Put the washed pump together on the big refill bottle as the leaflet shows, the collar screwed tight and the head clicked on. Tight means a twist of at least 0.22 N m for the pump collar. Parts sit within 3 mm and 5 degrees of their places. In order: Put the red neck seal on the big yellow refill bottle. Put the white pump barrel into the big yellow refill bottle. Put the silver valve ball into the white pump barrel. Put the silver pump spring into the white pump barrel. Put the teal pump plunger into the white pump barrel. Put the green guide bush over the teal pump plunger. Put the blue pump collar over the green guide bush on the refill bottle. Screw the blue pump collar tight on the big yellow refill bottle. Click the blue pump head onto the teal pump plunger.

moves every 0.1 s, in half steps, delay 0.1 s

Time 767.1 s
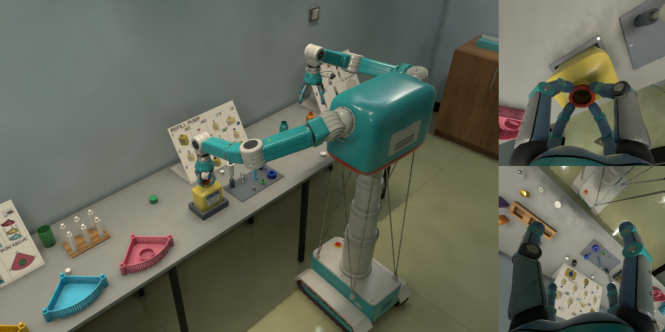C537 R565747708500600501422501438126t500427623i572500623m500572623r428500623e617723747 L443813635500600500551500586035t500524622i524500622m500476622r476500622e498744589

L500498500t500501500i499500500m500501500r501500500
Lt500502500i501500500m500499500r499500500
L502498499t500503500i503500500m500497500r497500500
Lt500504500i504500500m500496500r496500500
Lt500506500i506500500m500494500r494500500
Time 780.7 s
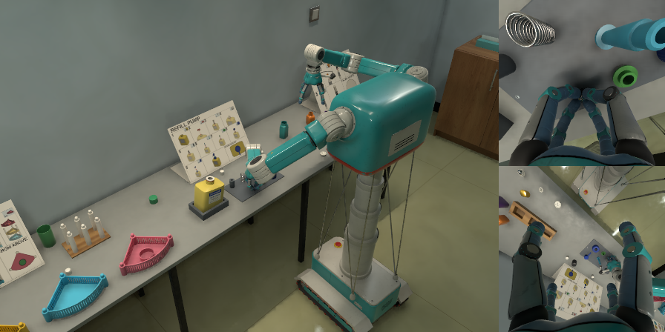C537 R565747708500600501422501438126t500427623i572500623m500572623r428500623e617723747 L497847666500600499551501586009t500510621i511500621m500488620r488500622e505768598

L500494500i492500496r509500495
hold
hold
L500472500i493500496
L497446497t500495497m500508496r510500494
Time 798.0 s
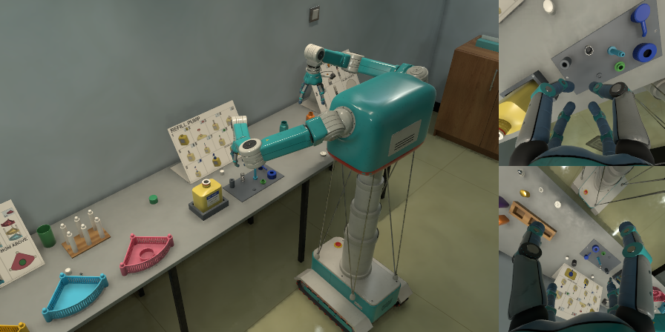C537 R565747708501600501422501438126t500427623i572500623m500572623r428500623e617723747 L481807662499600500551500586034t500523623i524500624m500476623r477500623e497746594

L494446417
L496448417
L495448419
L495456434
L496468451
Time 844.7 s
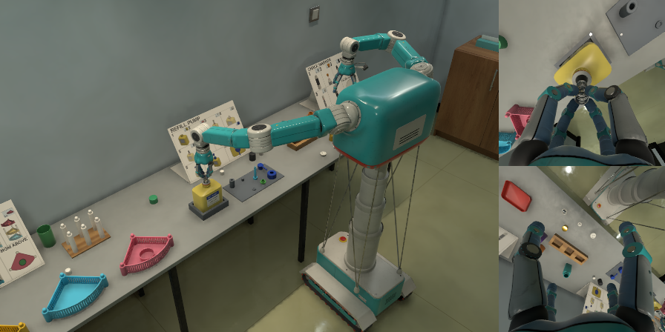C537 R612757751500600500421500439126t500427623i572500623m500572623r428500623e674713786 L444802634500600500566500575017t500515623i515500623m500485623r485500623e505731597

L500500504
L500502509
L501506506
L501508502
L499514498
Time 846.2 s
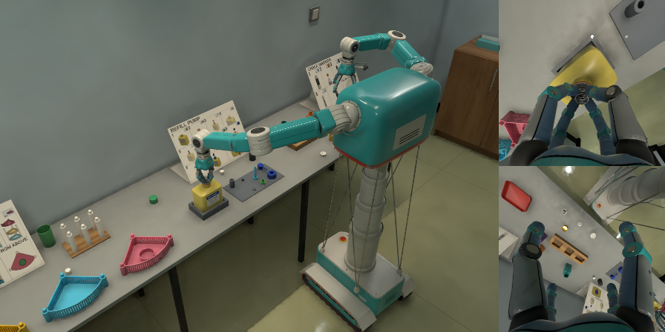C537 R612757751500600500421500439126t500427623i572500623m500572623r428500623e674713786 L443811635500600500566500575018t500516624i516500624m500485623r485500624e504736600

Lt500503500i503500500m500497500r497500500
L501496497t500504500i504500500m500496500r496500500
Lt500504500i505500500m500495500r494500500
hold
hold
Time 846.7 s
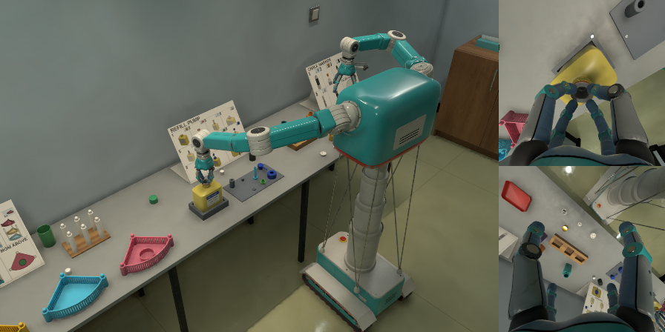C537 R612757751500600500421500439126t500427623i572500623m500572623r428500623e674713786 L443811635500600500566500575027t500521623i520500624m500480623r480500624e504736600

hold
hold
hold
hold
L502486499
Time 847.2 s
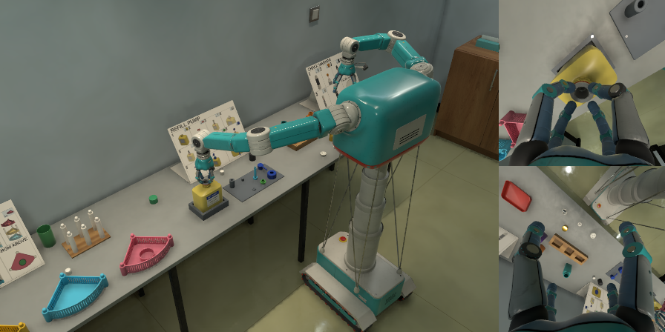C537 R612757751500600500421500439126t500427623i572500623m500572623r428500623e674713786 L443811635500600500566500575029t500522623i522500624m500479623r478500624e504736600

L502468499
L510464509
L528480525
L546500541t500501500m500499500
L562514558
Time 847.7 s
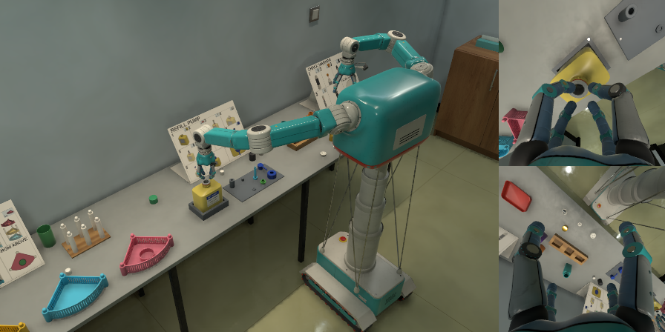C537 R612757751500600500421500439126t500427623i572500623m500572623r428500623e674713786 L447806639499600500566500575030t500522623i522500624m500479623r478500624e505732597

L573520566
L576524569
L575524568499500498500i501500500m500499500
L576522569
L576522569
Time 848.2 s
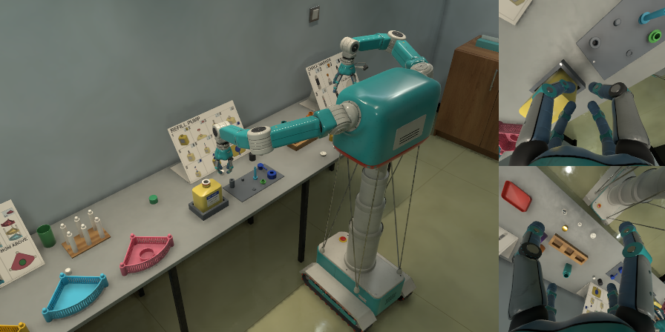C537 R612757751500600500421500439126t500427623i572500623m500572623r428500623e674713786 L470813660500600500566501575032t500522623i522500624m500477623r478500624e504736599

L573522568
L574522570t500501500r499500500
L576524569
L573524566
L569522564
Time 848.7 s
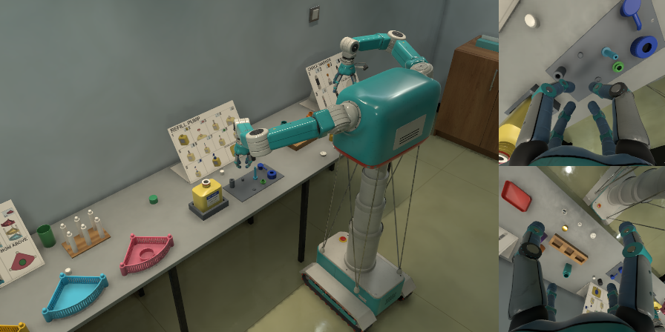C537 R612757751500600500421500439126t500427623i572500623m500572623r428500623e674713786 L489819677500600500566500575033t500523623i523500624m500477623r477500624e503745610

L554524548i501500500m500499500
L528528525
L512524508
hold
hold
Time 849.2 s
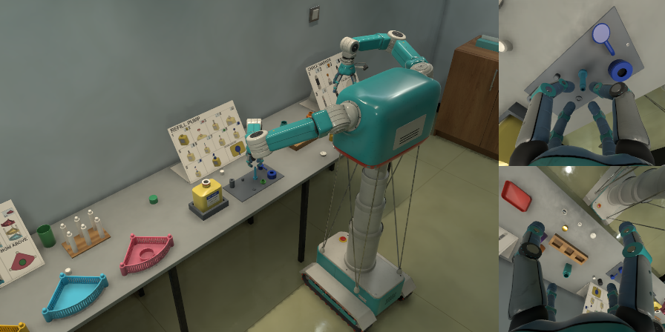C537 R612757751500600500421500439126t500427623i572500623m500572623r428500623e674713786 L499826686500600500566500575034t500523623i524500624m500476623r477500624e504751616

hold
L503508501t500498499i497500499m500502499r503500499
L503520501t500494498i492500497m500507497r508500497
L501526502t500496500i496500500m500503500r504500500
L500528500t500497501i497500501m500503501r502500501
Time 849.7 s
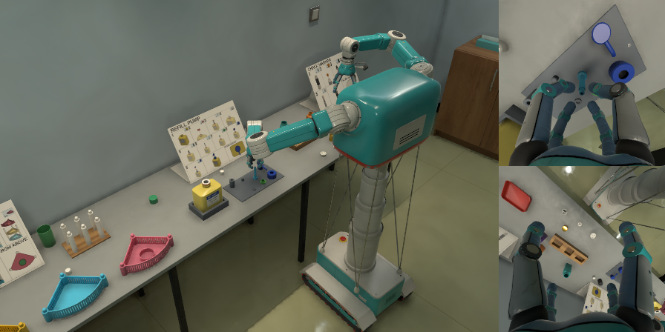C537 R612757752500600500421500439126t500427623i572500623m500572623r428500623e674713786 L499829686500600500566500575027t500520622i519500622m500480622r481500622e505753617

L501528497t500500501i501500501m500500501r498500501
L499526498t500496499i494500498m500505499r506500498
L500514500t500499500i499500500m500502500r501500500
hold
hold
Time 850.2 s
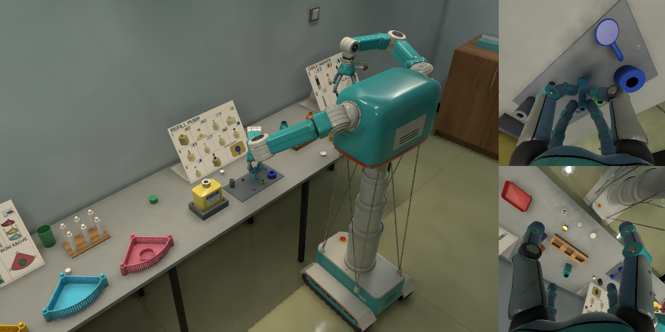C537 R612757752500600500421500439126t500427623i572500623m500572623r428500623e674713786 L499836686500600500566500575021t500517623i517500623m500483623r483500623e506756618

Lt500496500i496500500m500503500r504500500
Lt500495500i495500500m500505500r505500500
Lt500495500i495500500r505500500
Lt500495500i495500500m500505500r505500500
Lt500495500i495500500m500505500r505500500
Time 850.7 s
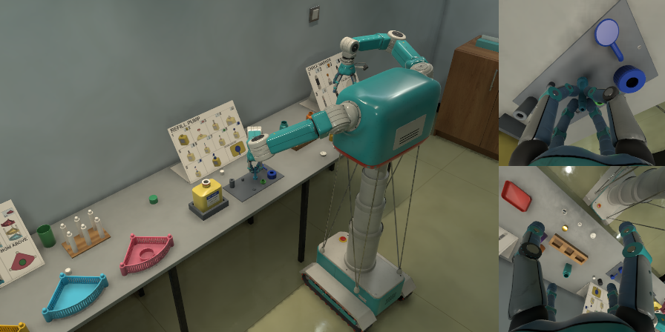C537 R612757752500600500421500439126t500427623i572500623m500572623r428500623e674713786 L499836686500600500566500575012t500512623i513500623m500486623r487500623e506756618

Lt500495500i494500500m500505500r506500500
Lt500497499i496500498m500504498r505500498
Lt500494496i491500494m500509495r510500494
L501498497
hold
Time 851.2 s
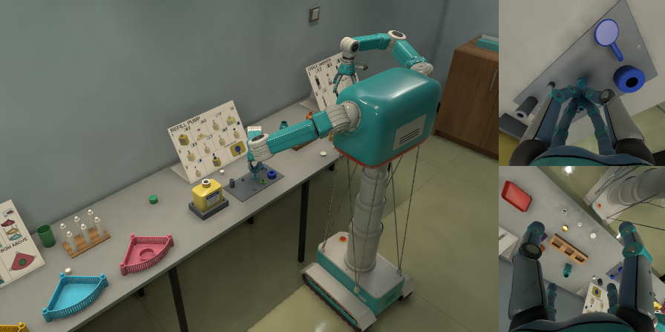C537 R612757752500600500421500439126t500427623i572500623m500572623r428500623e674713786 L499836686500600500566500575008t500510623i511500623m500489623r490500624e506756618

Lr508500495
hold
hold
L498476496
L492456491
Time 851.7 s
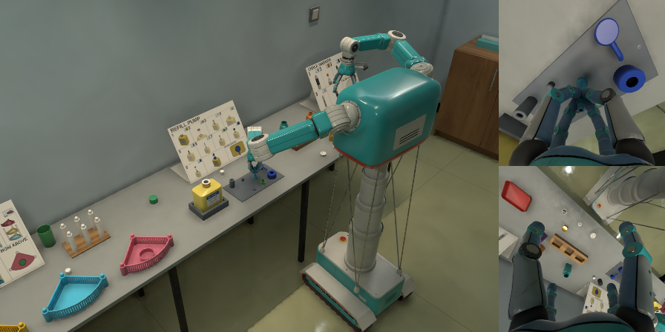C537 R612757752500600500421500439126t500427623i572500623m500572623r428500623e674713786 L499836686500600500566500575007t500510623i510500623m500489623r489500623e505755617

L470448472
L451448452
L439446439
L434444435
L432442434
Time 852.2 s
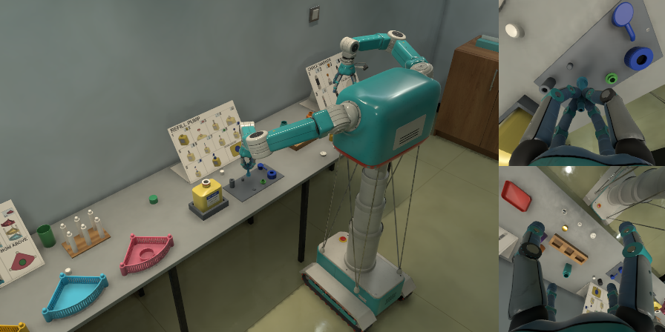C537 R612757751500600500421500439126t500427623i572500623m500572623r428500623e674713786 L485821673500600500566500575007t500510623i510500623m500489623r490500623e504743607

L432444434
L432444434
L431444432
L431444432
L432444434
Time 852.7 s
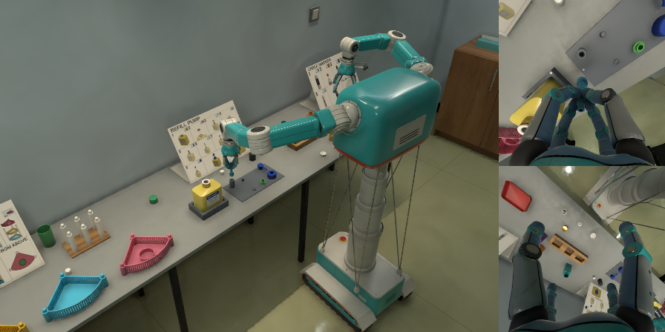C537 R612757751500600500421500439126t500427623i572500623m500572623r428500623e674713786 L465806655500600500566500575007t500510623i510500623m500489623r490500623e505732597

L433444436
L433446436
L435452437
L442464442
L458490459501500502500
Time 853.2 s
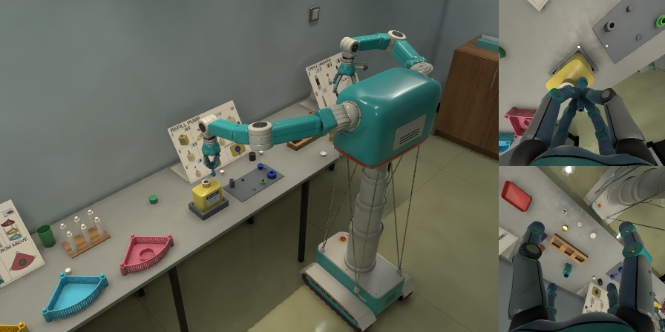C537 R612757751500600500421500439126t500427623i572500623m500572623r428500623e674713786 L448795639500600500566500575007t500510623i511500623m500489623r490500623e505727597

L480514478
L494514492
hold
hold
Li493500496m500509495r508500496
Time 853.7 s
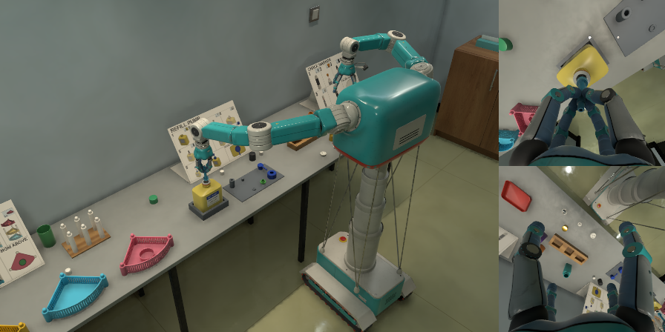C537 R612757751500600500421500439126t500427623i572500623m500572623r428500623e674713786 L443797635500600500566500575007t500510623i511500623m500489623r490500623e504729598

hold
L499502498
L498512496
L498518496
L499518498
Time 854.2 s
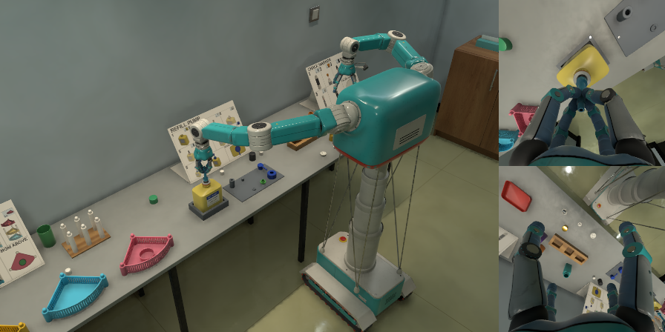C537 R612757751500600500421500439126t500427623i572500623m500572623r428500623e674713786 L443799635500600500566500575007t500510623i511500623m500489623r490500623e504730598

L500520500
L500526500
L502522499
hold
hold
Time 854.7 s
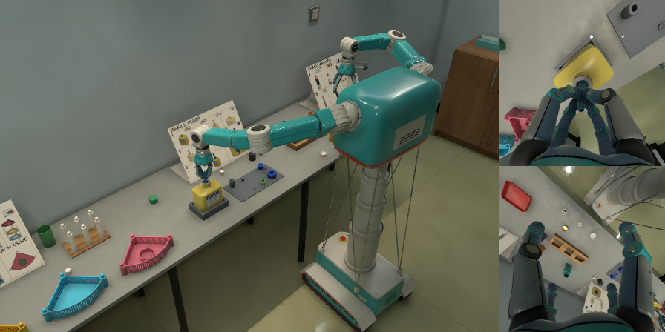C537 R612757751500600500421500439126t500427623i572500623m500572623r428500623e674713786 L443805635500600500566500575007t500510623i511500623m500489623r490500623e504733599

hold
hold
Lt500497499i496500499m500504498r504500499
Lt500501500i499500500m500501500r501500500
Lt500502500i501500500m500499500r499500500
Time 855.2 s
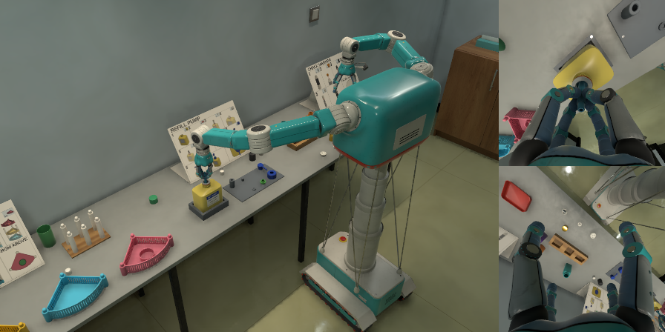C537 R612757751500600500421500439126t500427623i572500623m500572623r428500623e674713786 L443805635500600500566500575008t500510623i511500623m500488623r489500623e504733599

L499498498t500503500i503500500m500497500r497500500
Lt500503499i504500499m500496499r496500499
Lt500508500i508500500m500492500r492500500
hold
L502496499r494500500
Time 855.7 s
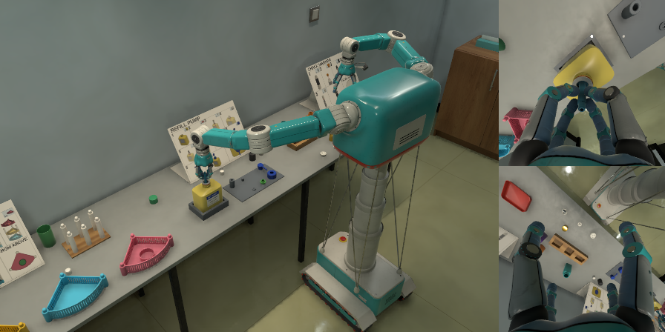C537 R612757751500600500421500439126t500427623i572500623m500572623r428500623e674713786 L443805635500600500566500575021t500517623i517500623m500483623r483500623e504734599

Lt500502500r497500500
hold
L502482499
L502458499
L503440501
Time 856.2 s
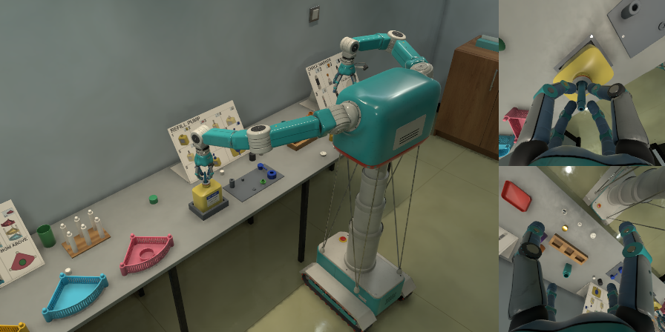C537 R612757751500600500421500439126t500427623i572500623m500572623r428500623e674713786 L443803635500600500566500575027t500520623i520500623m500479623r480500623e504731598

L507436501500502500500
L521452513500506500500t500502500i502500500m500499500r499500500
L545482528500510500500
L566510541499512498500t500502500i502500500m500498500r498500500
L576526550499512498500
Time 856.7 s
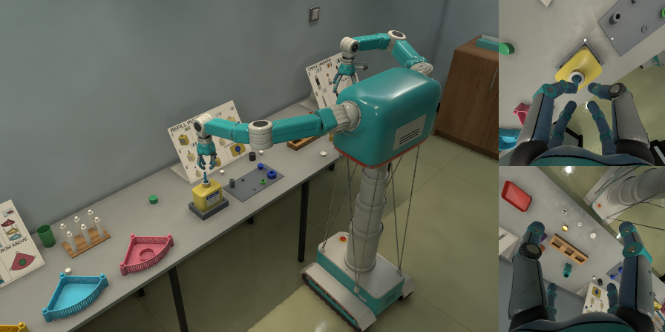C537 R612757751500600500421500439126t500427623i572500623m500572623r428500623e674713786 L452794641500600500571501571030t500522623i522500623m500478623r479500623e506725594

L580536553500512500500t500502500i502500500m500498500r498500500
L581538552500514500500t500501500
L581538552502514499500t500502500i502500500m500498500r498500500
L581540552502512499500t500501500
L581540550499512498500t500502500i502500500m500498500r498500500
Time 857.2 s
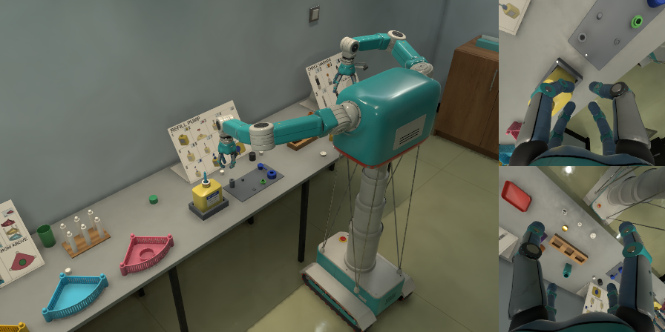C537 R612757751500600500421500439126t500427623i572500623m500572623r428500623e674713786 L473803654499600500578500562035t500524623i524500623m500476623r476500623e506728593

L579542551499514498500
L577544551500514500500t500502500i502500500m500498500r498500500
L576548550500514500500
L573554547500514500500t500502500i502500500m500498500r498500500
L572562545500514500500t500501500
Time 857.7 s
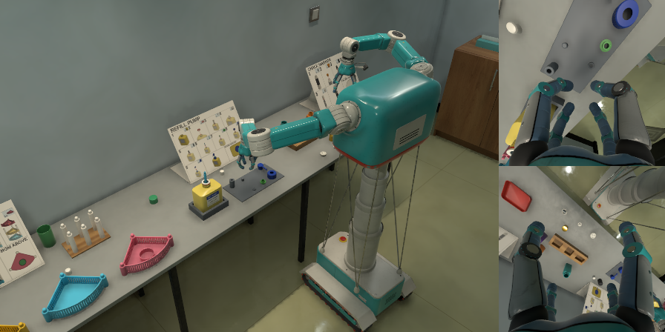C537 R612757751500600500421500439126t500427623i572500623m500572623r428500623e674713786 L496818669500600500587500550040t500527623i527500623m500474623r474500623e505740601

L562570538500514500500t500502500i502500500m500498500r498500500
L549576531500516500500t500501500
L533574521500512500500
L517560508500508500500
L504538500
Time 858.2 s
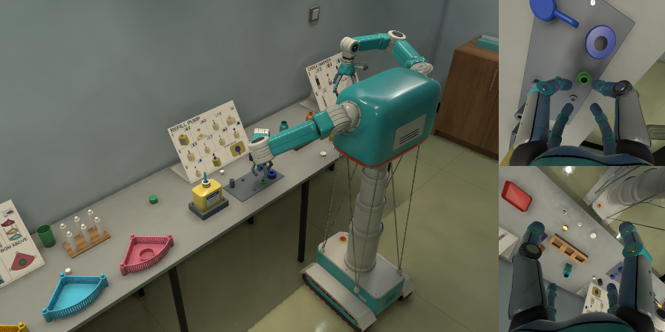C537 R612757752500600500421500439126t500427623i572500623m500572623r428500623e674713786 L508838677500600500592500540043t500528623i528500623m500472623r472500623e507756610

L502514499
hold
hold
hold
L500506500t500495500i494500500m500506500r505500500
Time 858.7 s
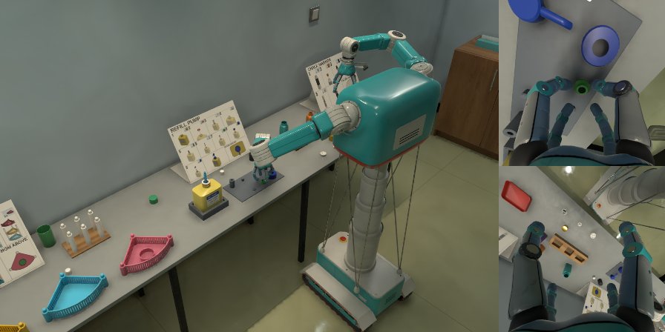C537 R612757752500600500421500439126t500427623i572500623m500572623r428500623e674713786 L509840677500600500592500539043t500528623i528500623m500472623r472500623e507757610

L503516501
L503520501t500495500i494500500m500506500r505500500
L500518500t500495500i494500500m500506500r506500500
L501510497t500495500i495500500m500505500r505500500
L501502497t500497499i496500499m500504499r504500499
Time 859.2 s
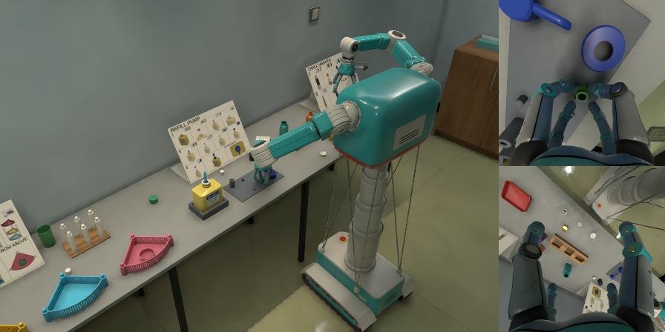C537 R612757752500600500421500439126t500427623i572500623m500572623r428500623e674713786 L509845677500600500592500539028t500521623i521500624m500479624r478500623e508760611

Lt500494497i491500496m500509496r509500496
Lt500498500i496500499m500504499r503500499
Lt500496499i493500498m500507498r507500498
Lt500496498i492500497m500507497r507500497
Lt500496498r508500497
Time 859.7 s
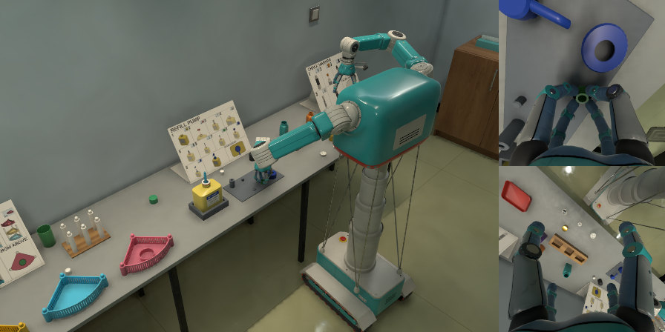C537 R612757751500600500421500439126t500427623i572500623m500572623r428500623e674713786 L509846677500600500592500539017t500515622i516500622m500484622r483500622e508760611

L502498499m500508496
hold
hold
L499478498
L491456493
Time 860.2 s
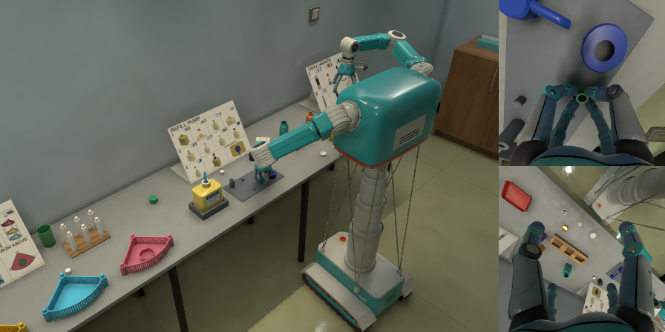C537 R612757751500600500421500439126t500427623i572500623m500572623r428500623e674713786 L509845677500600500592500539016t500515621i516500622m500485622r484500622e508759611

L467444479m500506497
L447440464
L432436455
L429436452
L429434452
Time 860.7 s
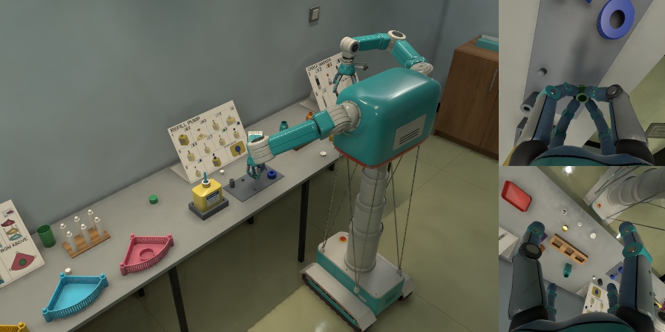C537 R612757751500600500421500439126t500427623i572500623m500572623r428500623e674713786 L496830669500600500592500539015t500515621i516500622m500486621r484500622e505745602

L428434451
L428434451
L428434451
L429436452
L429436452
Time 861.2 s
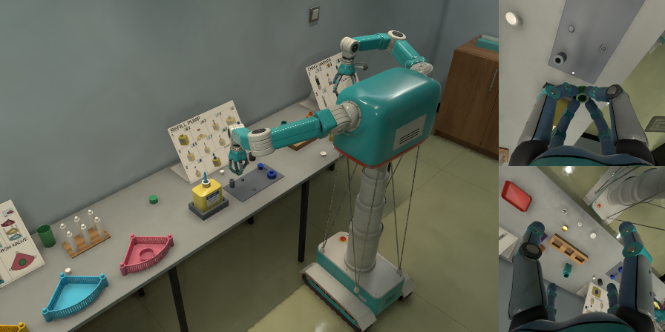C537 R612757751500600500421500439126t500427623i572500623m500572623r428500623e674713786 L473812655500600499592500539015t500515621i516500622m500487621r484500622e506732595

L428434451
L428434451503500501500
L428436451
L431438452
L434446454
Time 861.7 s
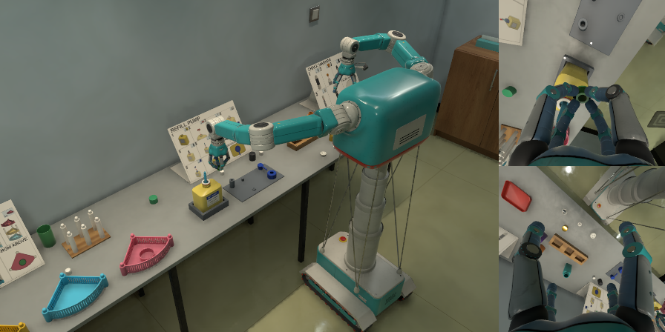C537 R612757751500600500421500439126t500427623i572500623m500572623r428500623e674713786 L455797643500600501592500539015t500515621i516500622m500487621r484500622e506725594

L440460458
L459488472
L480512485
L492512492
hold
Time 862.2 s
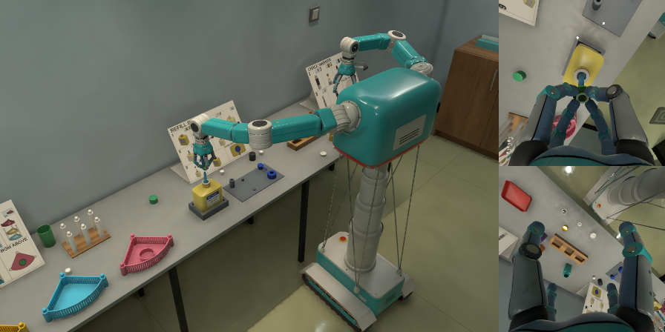C537 R612757751500600500421500439126t500427623i572500623m500572623r428500623e674713786 L443793635500600500592500539015t500515621i516500622m500487621r484500622e504727598

hold
hold
hold
L502506499
L499514498
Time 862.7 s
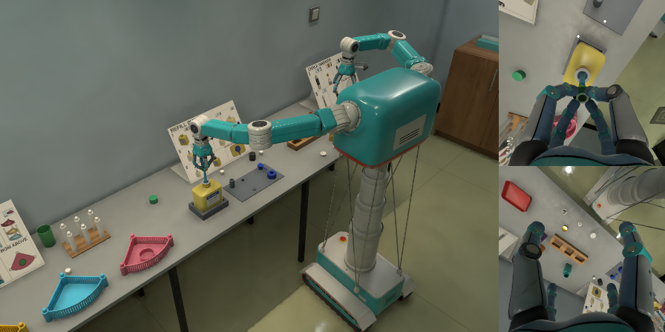C537 R612757751500600500421500439126t500427623i572500623m500572623r428500623e674713786 L443794635500600500592500539015t500515621i516500622m500487621r484500622e504728598

L499520498
L499524498
L502534499
L502544499
L499544498
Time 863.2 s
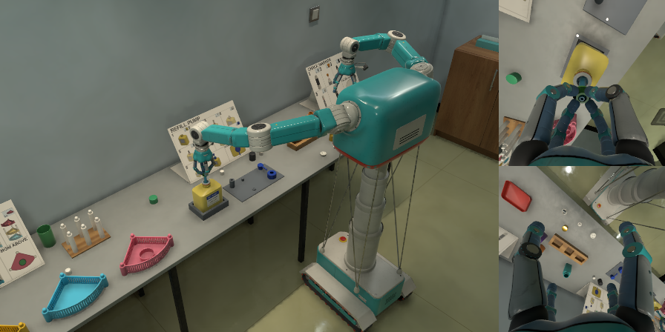C537 R612757751500600500421500439126t500427623i572500623m500572623r428500623e674713786 L443803635500600500592500539015t500515621i516500622m500487621r484500622e504732599

L499538498
L501528497
L502518499
L500508500
hold
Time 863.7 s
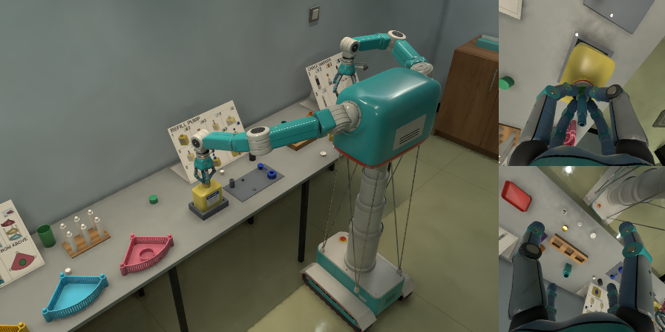C537 R612757751500600500421500439126t500427623i572500623m500572623r428500623e674713786 L443811635500600500592500539015t500515621i516500622m500487621r484500622e504737601

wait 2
Lt500498499i494500497m500504498r506500497
Lt500502500i500500499m500498500r501500499
Lt500507501i506500500m500492501r495500500
Lt500508502i508500501m500490502r493500501
Lr493500501
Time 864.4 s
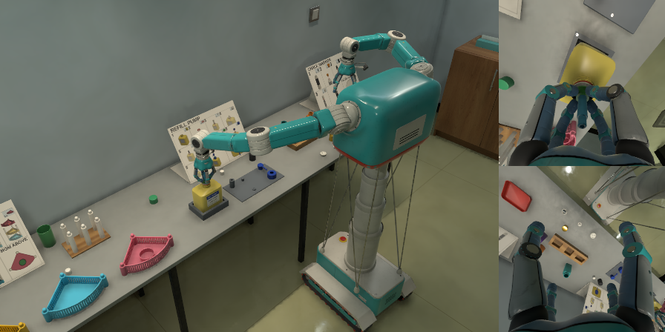C537 R612757751500600500421500439126t500427623i572500623m500572623r428500623e674713786 L443811635500600500592500539023t500519622i518500622m500483622r482500622e504737601

hold
L502482499t500501500
L502458499
L504434500500494500500t500501500i501500500m500499500r499500500
L507420501500482500500
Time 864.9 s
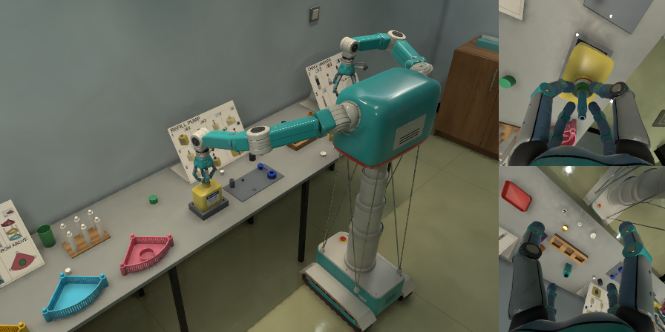C537 R612757751500600500421500439126t500427623i572500623m500572623r428500623e674713786 L443803635500600500591500541034t500524623i523500623m500476623r476500623e504732599

L521428513500460500500t500502500i503500500m500498500r498500500
L547458532502434499500t500502500m500498500r498500500
L566490547502420499500t500503500i503500500m500497500r497500500
L576514554502418499500
L580528559502420499500t500503500i503500500m500497500r497500500
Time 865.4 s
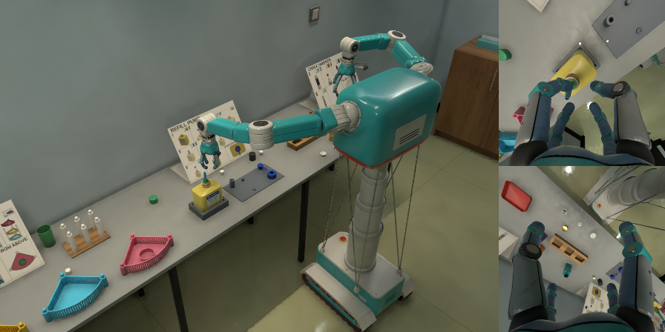C537 R612757751500600500421500439126t500427623i572500623m500572623r428500623e674713786 L454794643499600500559500581040t500527623i527500623m500474623r474500623e506725593

L580536559501424497500
L580538559501428497500t500503500i503500500m500497500r497500500
L579540557500428500500
L579538557500428500500t500503500i503500500m500497500r497500500
L579538557502430499500
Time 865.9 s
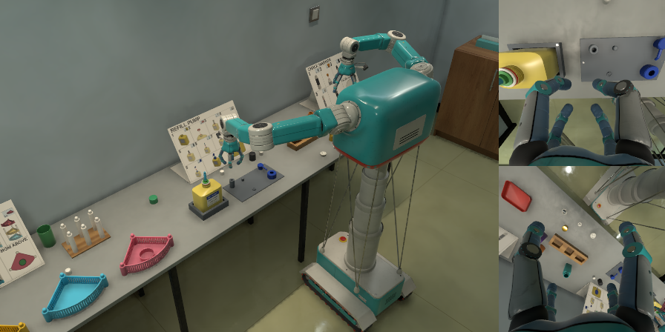C537 R612757751500600500421500439126t500427623i572500623m500572623r428500623e674713786 L476805659500600500493500600047t500530623i530500623m500470623r470500623e505730596

L579538557502428499500t500503500i503500500m500497500r497500500
L581538556500428500500
L579538557500428500500t500503500i503500500m500497500r497500500
L580538559500428500500
L579542555500428500500t500503500i503500500m500497500r497500500
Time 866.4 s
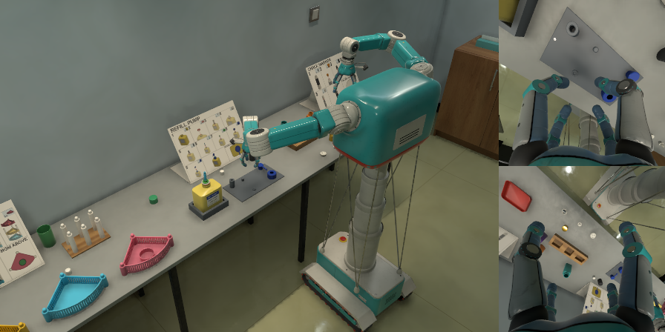C537 R612757751500600500421500439126t500427623i572500623m500572623r428500623e674713786 L501817677500600500427500568056t500535623i534500623m500466623r466500623e504744607

L576546554501426502500
L570554550501424502500t500503500i503500500m500496500r497500500
L562564543500422500500t500502500m500497500r497500500
L546564530500434500500i502500500
L522554515501456502500i502500500
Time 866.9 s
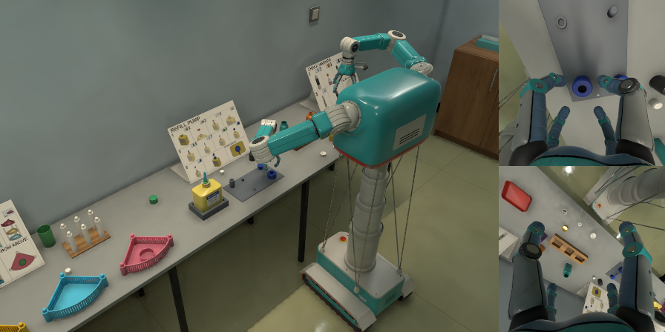C537 R612757752500600500421500439126t500427623i572500623m500572623r428500623e674713786 L518832689500600499401500511062t500538623i537500623m500462623r463500623e509763619

L508538503503476501500m500499500
Le502504504
L502500499500498500500
L500496500
hold
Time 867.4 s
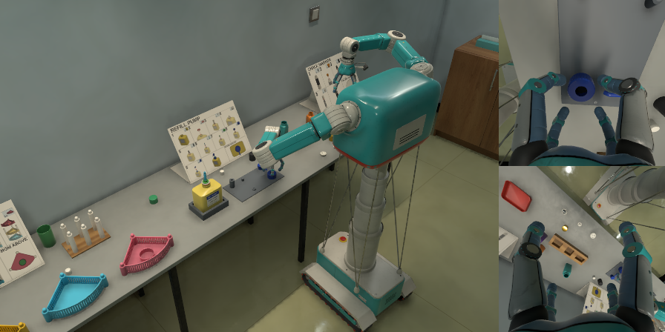C537 R612757752500600500421500439126t500427623i572500623m500572623r428500623e674713786 L520839690500600500400500495063t500538623i539500623m500462623r462500623e510766620

L499502498t500497500i497500500m500503500r503500500
L499516498t500493498i490500498m500510498r510500498
L501526497t500498500i497500500m500503500r503500500
L501530497r499500500
L499522498i503500501m500497501
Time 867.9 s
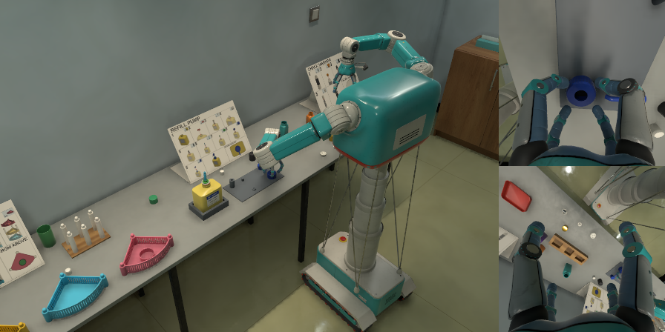C537 R612757752500600500421500439126t500427623i572500623m500572623r428500623e674713786 L520844690500600500400500495055t500535623i534500623m500466623r466500623e512768621

hold
hold
Lt500495500i496500500m500504500r504500500
Lt500491500i492500500m500508500r508500500
Lt500495499i493500499m500507499r506500499
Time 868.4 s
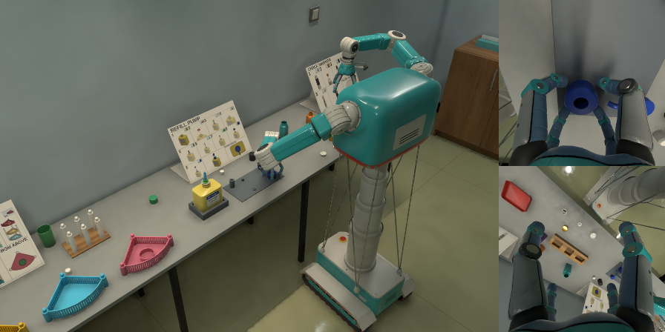C537 R612757751500600500421500439126t500427623i572500623m500572623r428500623e674713786 L520846690500600500400500495053t500533623i534500623m500467623r466500623e512769621

Lt500497500i497500500m500503500r502500500
Lt500498500i495500500r504500501
Lt500501500
Lt500501500i499500500r501500500
Lt500494498i492500497m500508497r507500497
L502498499t500488496i485500494m500516494r515500494
